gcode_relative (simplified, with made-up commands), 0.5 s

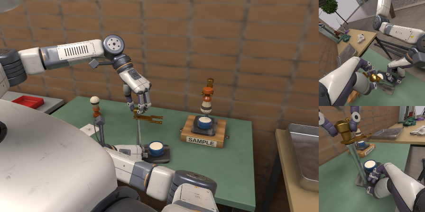R 526 159 30, 65 32 -69, 46 -89 1, 14, tips 15 32 125, 24 61 125, 6 62 125, -10 40 66, -21 39 59. L 558 160 198, 0 0 -100, 13 99 0, 20, tips 14 -28 124, 24 -63 125, 6 -63 125, -10 -43 56, -22 -41 51. Base. Camera -16 -255 584, 77 44 -47, 49 -87 -1

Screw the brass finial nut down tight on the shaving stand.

T1 G91 G1 X0.0 Y0.0 Z0.0 A0.0 B0.0 C0.0 S18.6
T2 G91 G1 X-0.5 Y0.7 Z0.0 A0.3 B0.2 C43.3 S34.0
T2 M100 (thumb) -0.7 9.5 1.1
T2 M100 (index) 0.2 -12.3 1.1
T2 M100 (middle) 0.0 -10.7 0.9
T2 M100 (ring) 0.3 2.2 4.5
T2 M100 (little) -0.2 1.8 3.5
